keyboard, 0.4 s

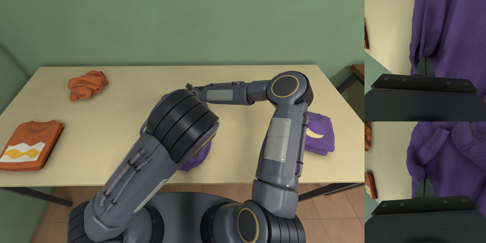R -59 647 513, -59 79 19, 81 57 14, 3. L -56 650 336, -59 80 11, 81 59 8, 2. Base. Head 0 54. Camera 679, 0 81 58, 100 0 0

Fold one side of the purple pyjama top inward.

R> d1 r1 z10 L> d1 r1 w1 z11
